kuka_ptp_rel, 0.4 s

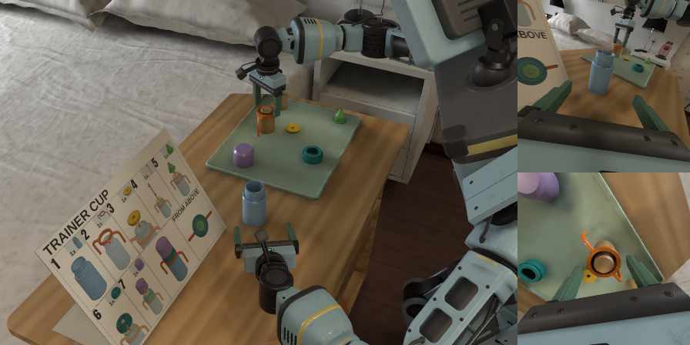R joints 100 49 -73 70 78 -91 -31, 595 -411 92, 0 0 -100, 77 -64 0, 78. L joints 65 45 -63 95 139 -28 91, 524 80 71, 28 -94 -19, -96 -29 0, 110. Torso joints 410. Base. Camera 383 963 996, 13 -76 -64, -99 -17 0

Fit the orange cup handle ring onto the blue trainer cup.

R: PTP_REL {A1 -0.77, A2 -0.27, A3 -0.05, A4 -0.52, A5 -0.27, A6 0.80, A7 -0.26}
R: GRIP(56.0)
L: PTP_REL {A1 2.74, A2 -4.56, A3 -1.99, A4 -3.36, A5 -2.06, A6 1.29, A7 2.17}
